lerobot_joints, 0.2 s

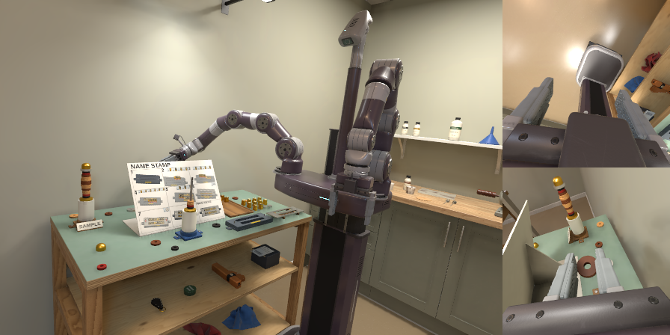R joints 72 50 27 55 -97 -59 -119, 420 -683 1092, 91 -3 -42, -8 -99 -10, 28. L joints 11 -11 26 132 0 33 0, 275 231 1102, -1 0 -100, 20 -98 -1, 94. Torso joints 814. Base. Camera 1058 599 1363, -69 -70 -18, -72 68 10
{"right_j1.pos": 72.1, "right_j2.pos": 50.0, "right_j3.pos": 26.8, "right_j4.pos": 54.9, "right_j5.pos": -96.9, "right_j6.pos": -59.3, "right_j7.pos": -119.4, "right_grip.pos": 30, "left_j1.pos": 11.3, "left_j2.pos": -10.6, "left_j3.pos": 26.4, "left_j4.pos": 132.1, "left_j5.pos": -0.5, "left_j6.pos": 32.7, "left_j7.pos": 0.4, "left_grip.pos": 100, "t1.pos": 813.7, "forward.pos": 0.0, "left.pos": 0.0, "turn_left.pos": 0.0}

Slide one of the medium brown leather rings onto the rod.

{"right_j1.pos": 69.6, "right_j2.pos": 43.8, "right_j3.pos": 27.4, "right_j4.pos": 58.7, "right_j5.pos": -97.2, "right_j6.pos": -62.4, "right_j7.pos": -118.1, "right_grip.pos": 20, "left_j1.pos": 11.4, "left_j2.pos": -10.6, "left_j3.pos": 26.4, "left_j4.pos": 132.1, "left_j5.pos": -0.3, "left_j6.pos": 32.7, "left_j7.pos": 0.2, "left_grip.pos": 100, "t1.pos": 813.7, "forward.pos": 0.0, "left.pos": 0.0, "turn_left.pos": 0.0}
